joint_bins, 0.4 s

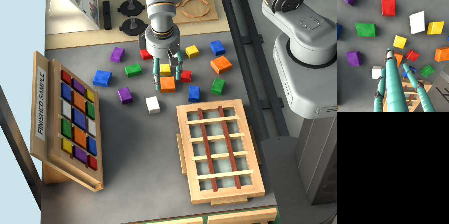R joints 63 -75 35 103 -13 49 33, 496 -62 52, 0 0 -100, -56 -83 0, 70. Torso joints 762. Base. Camera 590 1051 1351, -5 -60 -80, -99 12 -2

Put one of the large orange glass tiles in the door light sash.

129 127 138 130 132 114 131 140 128 128 128 128
